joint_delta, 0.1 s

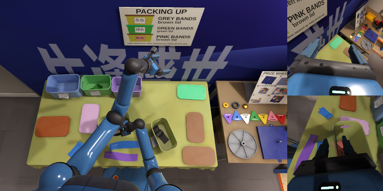R joints -28 10 100 49 -92 96, 400 144 926, -19 75 -63, 88 42 23, 45. L joints -20 69 79 21 -99 166, 717 -103 1363, 54 -58 -61, -73 -68 0, 94. Torso joints 682. Base. Camera 166 -104 2247, 37 7 -93, 18 -98 0

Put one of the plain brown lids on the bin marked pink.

R497497553495475540500 L500500499500500500500 B500500500
